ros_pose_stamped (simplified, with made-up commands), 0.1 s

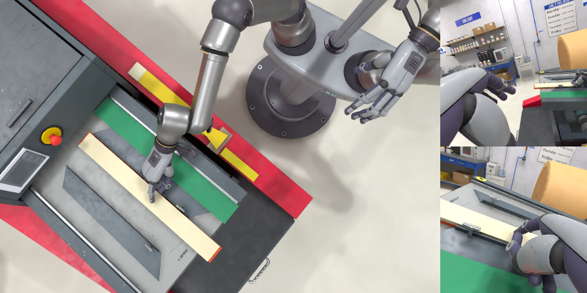R 698 -272 1019, 24 33 -91, 93 -34 12, 0, tips 36 86 104, 29 124 133, 6 28 84, -11 25 77. L 271 41 1275, 41 -32 -86, -91 -20 -36, 106, tips 17 12 136, 28 -115 137, 6 -116 138, -18 -116 134. Camera 580 -147 2075, -5 -4 -100, -48 88 -1
right_pose: {position: {x: 0.6980, y: -0.2722, z: 1.0192}, orientation: {x: -0.793, y: -0.572, z: -0.197, w: 0.064}}
right_gripper: {position: 0.0000}
right_thumb: {thumb_x: 0.0361, thumb_y: 0.0857, thumb_z: 0.1036}
right_index: {index_x: 0.0294, index_y: 0.1244, index_z: 0.1330}
right_middle: {middle_x: 0.0055, middle_y: 0.0276, middle_z: 0.0837}
right_ring: {ring_x: -0.0106, ring_y: 0.0246, ring_z: 0.0772}
left_pose: {position: {x: 0.2710, y: 0.0414, z: 1.2748}, orientation: {x: -0.725, y: 0.634, z: -0.269, w: 0.015}}
left_gripper: {position: 0.1056}
left_thumb: {thumb_x: 0.0165, thumb_y: 0.0121, thumb_z: 0.1358}
left_index: {index_x: 0.0284, index_y: -0.1149, index_z: 0.1373}
left_middle: {middle_x: 0.0055, middle_y: -0.1156, middle_z: 0.1378}
left_ring: {ring_x: -0.0176, ring_y: -0.1161, ring_z: 0.1338}

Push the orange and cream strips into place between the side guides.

right_pose: {position: {x: 0.6973, y: -0.2723, z: 1.0191}, orientation: {x: -0.793, y: -0.573, z: -0.196, w: 0.065}}
right_thumb: {thumb_x: 0.0365, thumb_y: 0.0863, thumb_z: 0.1038}
right_index: {index_x: 0.0294, index_y: 0.1229, index_z: 0.1340}
right_middle: {middle_x: 0.0055, middle_y: 0.0275, middle_z: 0.0840}
right_ring: {ring_x: -0.0105, ring_y: 0.0245, ring_z: 0.0771}
left_pose: {position: {x: 0.2710, y: 0.0412, z: 1.2748}, orientation: {x: -0.725, y: 0.634, z: -0.269, w: 0.015}}
